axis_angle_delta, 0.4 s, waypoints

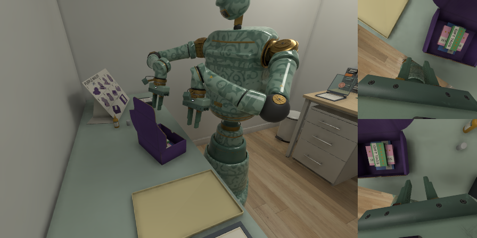R 461 -160 954, 23 1 -97, 21 -98 4, 31. L 434 105 957, 18 5 -98, 11 -99 -3, 30. Base. Camera 863 581 1314, -53 -71 -46, -80 60 -1

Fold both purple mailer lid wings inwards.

right position: 3.3 -0.2 4.1; rotation: -0.14 0.14 0.98 34.2
left position: 2.9 1.5 3.1; rotation: 0.08 0.12 -0.99 33.0; gripper: 3.0
base: 0.0 0.0 0.0
